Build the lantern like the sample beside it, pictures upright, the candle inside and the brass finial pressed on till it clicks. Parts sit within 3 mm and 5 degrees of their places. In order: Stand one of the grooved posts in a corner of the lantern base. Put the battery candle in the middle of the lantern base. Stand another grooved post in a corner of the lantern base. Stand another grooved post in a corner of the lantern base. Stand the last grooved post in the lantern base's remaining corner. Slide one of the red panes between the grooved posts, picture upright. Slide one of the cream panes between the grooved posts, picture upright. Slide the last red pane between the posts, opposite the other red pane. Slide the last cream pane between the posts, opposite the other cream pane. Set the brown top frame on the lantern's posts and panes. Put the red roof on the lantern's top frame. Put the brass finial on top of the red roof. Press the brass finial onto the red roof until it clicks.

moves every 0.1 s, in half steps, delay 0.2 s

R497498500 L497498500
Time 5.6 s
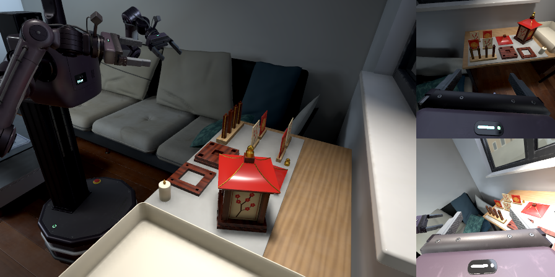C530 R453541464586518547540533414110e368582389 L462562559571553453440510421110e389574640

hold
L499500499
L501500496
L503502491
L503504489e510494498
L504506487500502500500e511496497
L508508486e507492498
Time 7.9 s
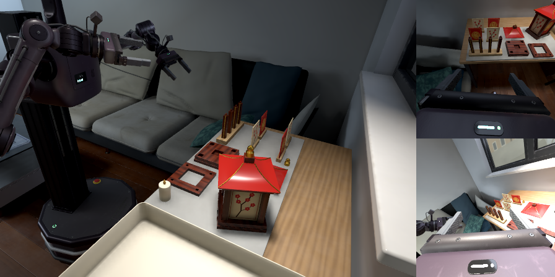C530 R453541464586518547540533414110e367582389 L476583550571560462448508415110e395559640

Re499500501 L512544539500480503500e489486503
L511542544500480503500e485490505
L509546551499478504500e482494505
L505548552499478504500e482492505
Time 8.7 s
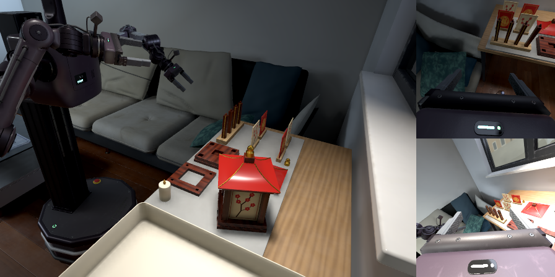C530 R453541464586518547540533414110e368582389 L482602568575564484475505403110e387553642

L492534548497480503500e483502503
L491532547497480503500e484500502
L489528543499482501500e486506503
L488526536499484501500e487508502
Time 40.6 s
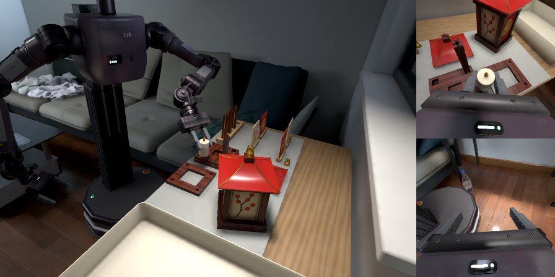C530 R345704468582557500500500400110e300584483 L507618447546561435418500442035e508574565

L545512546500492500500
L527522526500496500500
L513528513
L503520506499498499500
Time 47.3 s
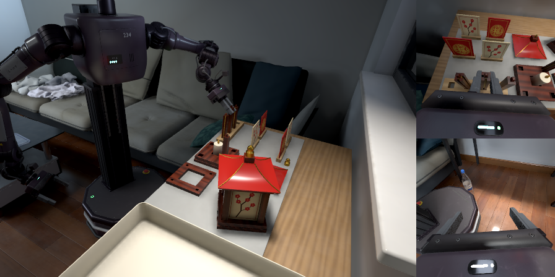C530 R345704468582557500500500400110e300584483 L536609509565567465453500412017e506563609

L445484488500526500500
L430494486500534500500
L423494482500536500500
L426494476500538500500
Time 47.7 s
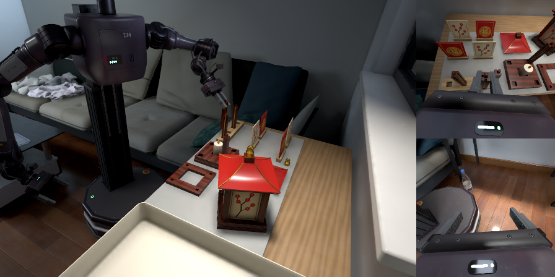C530 R345704468582557500500500400110e300584483 L526603507559567455440500420017e506561610

L433496474500538500500
L440496473500538500500
L444496468499538501500
L451496464499538501500
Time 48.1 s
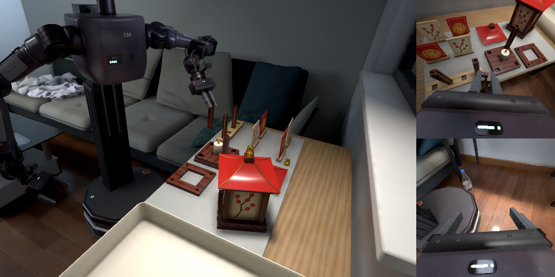C530 R345704468582557500500500400110e300584483 L511602501545567441420500440017e504558615

L458494463500538500500
L464494460500538500500
L470494457499538501500
L475496454499538501500
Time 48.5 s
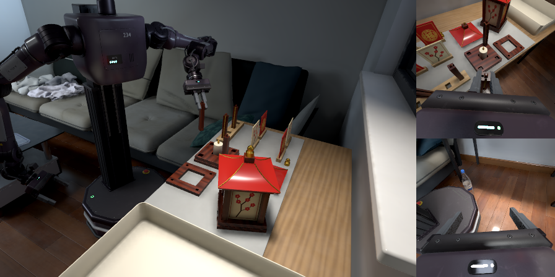C530 R345704468582557500500500400110e300584483 L501601493526567431406500466017e504558615

L482496452499538499500
L491494449499538499500
L496494446500538500500
L502496443501538501500
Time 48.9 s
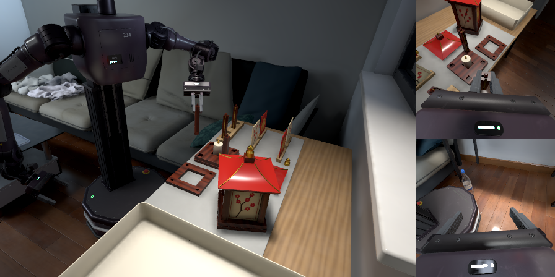C530 R345704468582557500500500400110e300584483 L496600482505567426400500494017e506563608

L507496440500538500500
L516496437500538500500
L520496436500536500500
L519502443500532500500
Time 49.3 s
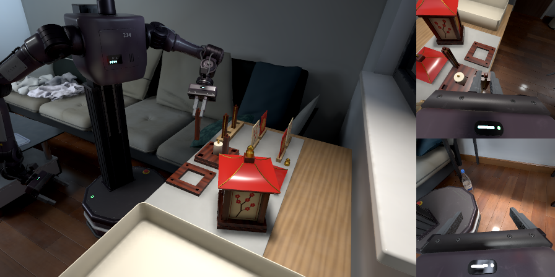C530 R345704468582557500500500400110e300584483 L497600469483567428403500523017e510568594

L516512457499524499500
L511524474499514499500
L505530489500508500500
L503518497
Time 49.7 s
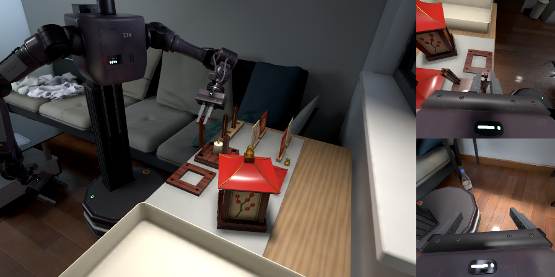C530 R345704468582557500500500400110e300584483 L501602457467567433410500544017e512568577

hold
hold
hold
hold
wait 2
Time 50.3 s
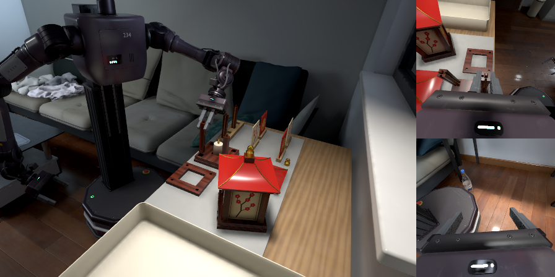C530 R345704468582557500500500400110e300584483 L501605456466567434411500546017e511569574

hold
L497502497
L496504493
L496506493
L496506496
L497512500
L499516501
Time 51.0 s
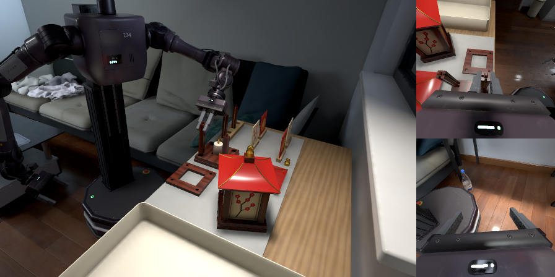C530 R345704468582557500500500400110e300584483 L501606455466567434411500546017e511569573

hold
hold
L500498503
hold
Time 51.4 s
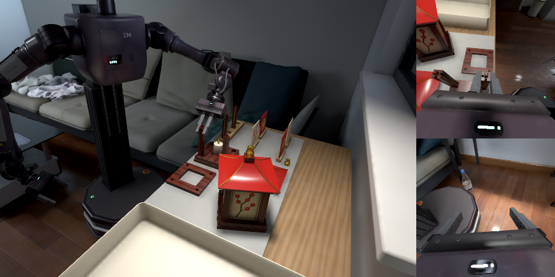C530 R345704468582557500500500400110e300584483 L500609454466567434411500546017e510570573

L500500503
L500508503
L500516503500500500515
L500512503
hold
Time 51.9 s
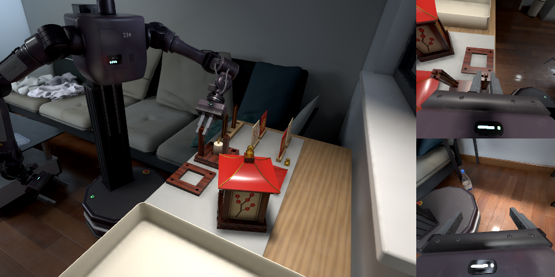C530 R345704468582557500500500400110e300584483 L500610454466567434411500546017e510571573

hold
L501496504
L507486515
L515474531499500499506
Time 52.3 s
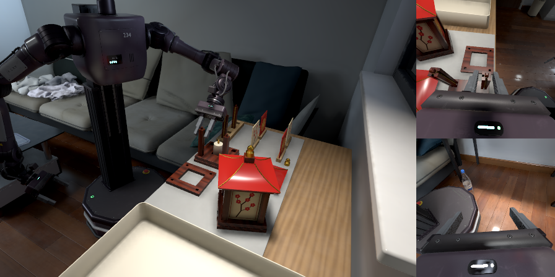C530 R345704468582557500500500400110e300584483 L500612454466567434411500546032e510571573

L528472555
L539476574
L550480587
L555482592501502501500
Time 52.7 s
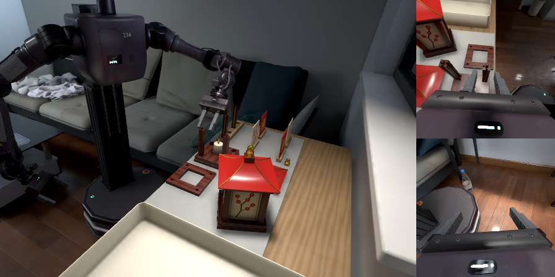C530 R345704468582557500500500400110e300584483 L505607463467567434411501546038e511569579

L555484592
L555484592
L554486594
L551488588
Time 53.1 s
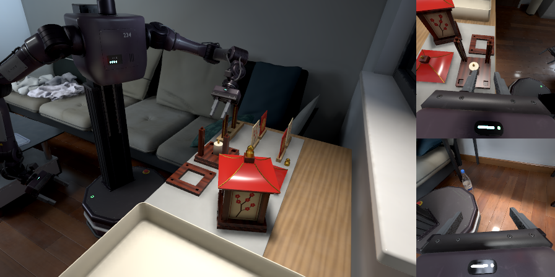C530 R345704468582557500500500400110e300584483 L517603482466567434411500546038e511563594

L545496574
L534506557
L519520535
L507528515
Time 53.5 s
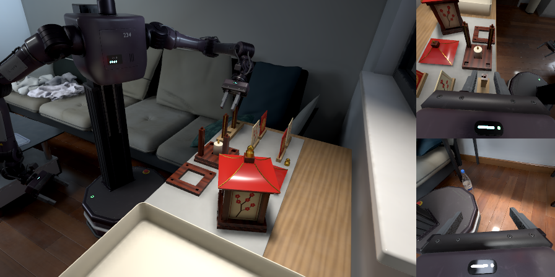C530 R345704468582557500500500400110e300584483 L528602500466567434411500546038e509558606

L500520506
L499506501
hold
hold
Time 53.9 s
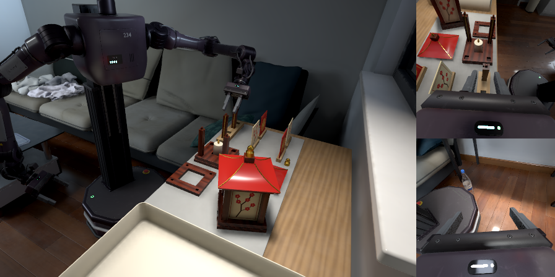C530 R345704468582557500500500400110e300584483 L530606503465567434412500547038e508557608

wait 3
L497498500
hold
hold
L499500501
L497502500
L494508492
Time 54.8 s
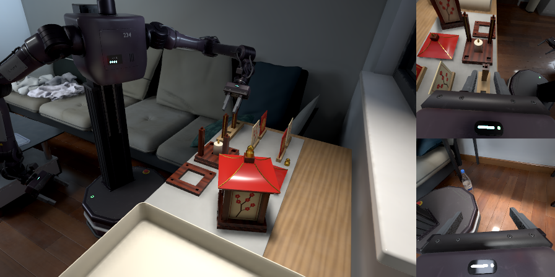C530 R345704468582557500500500400110e300584483 L530606503465567434412500547038e508558608

L490516482
L485524475
L483528472
L484526476
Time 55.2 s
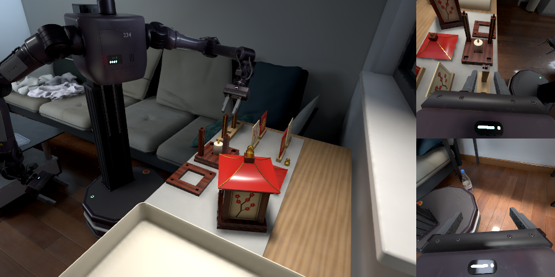C530 R345704468582557500500500400110e300584483 L529608501465567434412500547038e508559607

L490518482
L494510492
hold
hold
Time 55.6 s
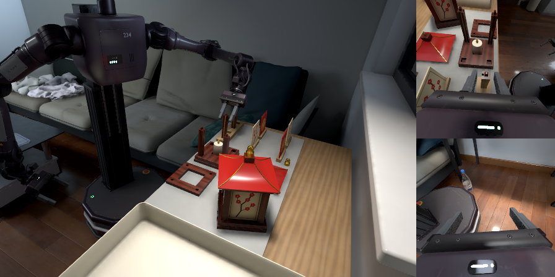C530 R345704468582557500500500400110e300584483 L526614495465567434412500547038e509562604

L499498501500500500462
hold
hold
hold
hold
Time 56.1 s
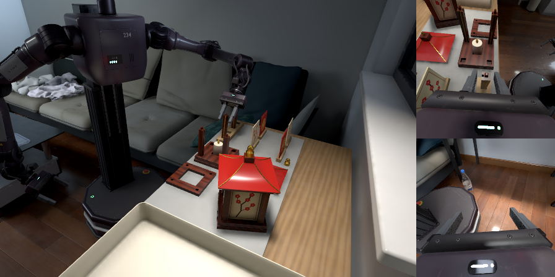C530 R345704468582557500500500400110e300584483 L526614495465567434411500547038e509562603

hold
L499496501
L499482501
L499468501
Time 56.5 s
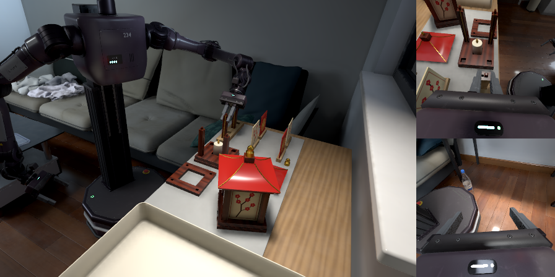C530 R345704468582557500500500400110e300584483 L526614495465567434412500547017e509562603

L497456500
L494452494
L483466483
L473482471
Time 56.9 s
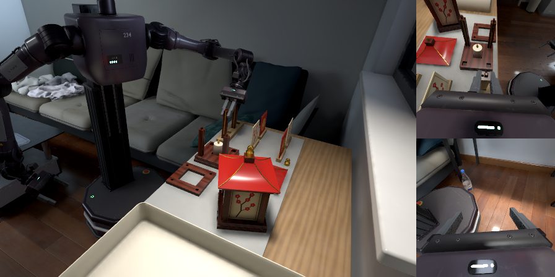C530 R345704468582557500500500400110e300584483 L525607495466567434411500546017e509561604

L464498460
L460504453497500500500
L465506461
L476504476500498500500
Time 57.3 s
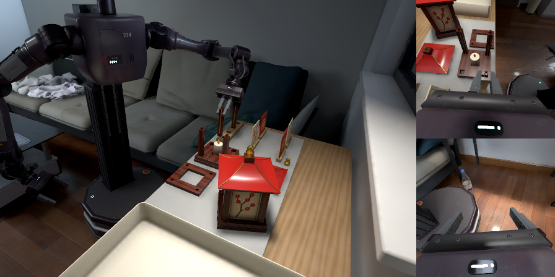C530 R345704468582557500500500400110e300584483 L519604487465567434412500547017e510561600

L487500490
L496500499
hold
hold
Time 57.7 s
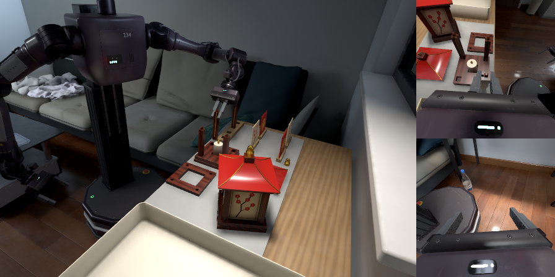C530 R345704468582557500500500400110e300584483 L515605482466567434411500546017e510564597

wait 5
L494498494
L490500485
L485502478
L487502476
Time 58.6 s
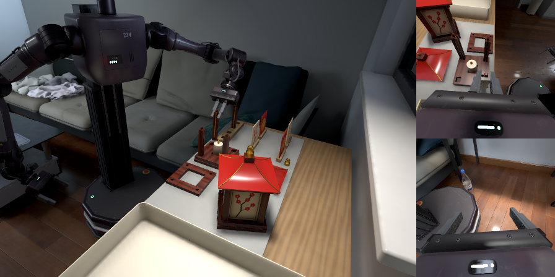C530 R345704468582557500500500400110e300584483 L514605481466567434411500546017e510564597

L491504483
L496506493
L497512500
L499514501
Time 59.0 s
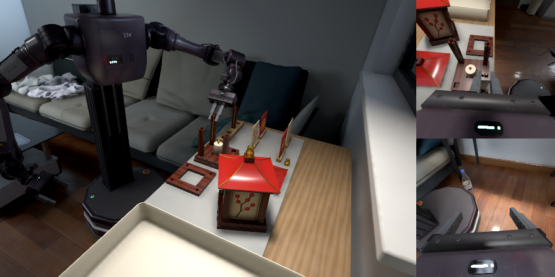C530 R345704468582557500500500400110e300584483 L512606477466567434411500546017e511565593

L499510501
hold
hold
hold
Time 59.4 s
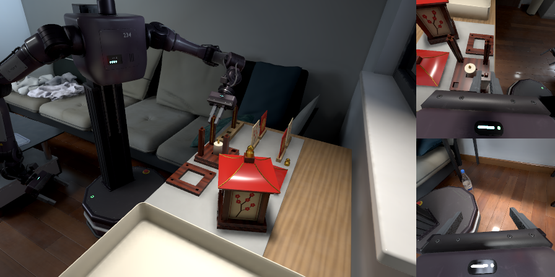C530 R345704468582557500500500400110e300584483 L512609476466567434411500546017e511566593

L499508501
L499516501500502500515
L499512501
hold
L500500503
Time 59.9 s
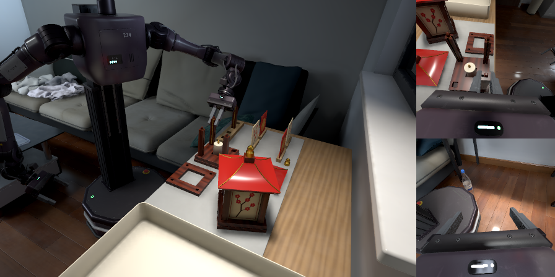C530 R345704468582557500500500400110e300584483 L512611476466567434411500546017e510567592

hold
hold
L500496503
L504488513
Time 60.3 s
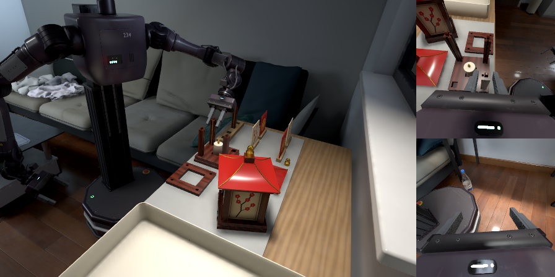C530 R345704468582557500500500400110e300584483 L512612476465567434412500547032e510567592

L512478525500498500506
L523474545
L534474563
L545480577
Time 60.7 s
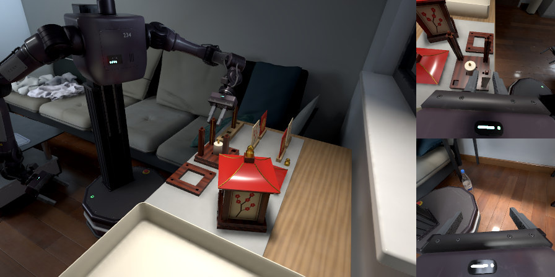C530 R345704468582557500500500400110e300584483 L513609479466567434411500546032e510566594

L548486583
L550486587
L550486587
L548488585
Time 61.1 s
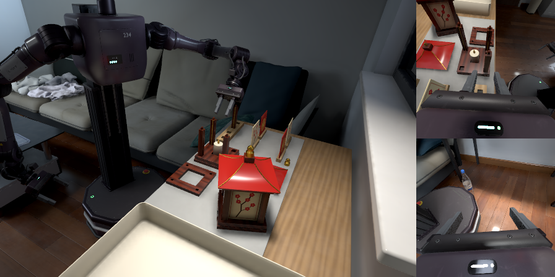C530 R345704468582557500500500400110e300584483 L522605494466567434411500546038e509560605

L550488584
L548488583
L544488578
L535500564500500500500
